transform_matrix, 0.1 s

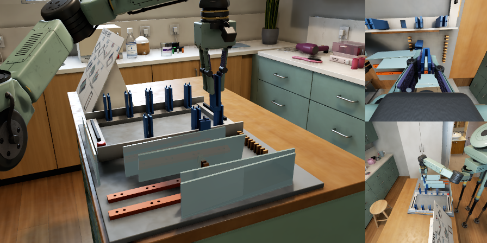R 716 -84 190, 1 0 -100, 93 -37 1, 18. Base. Camera 149 -623 405, 60 71 -37, 75 -66 -3
matrix: 0.372 0.928 0.011 0.716 0.928 -0.372 -0.004 -0.084 0.001 0.012 -1.000 0.190; gripper: 0.018
base: 0.000 0.000 0.000

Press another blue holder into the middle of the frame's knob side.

matrix: 0.355 0.935 0.003 0.687 0.935 -0.355 -0.006 -0.027 -0.004 0.005 -1.000 0.181; gripper: 0.000
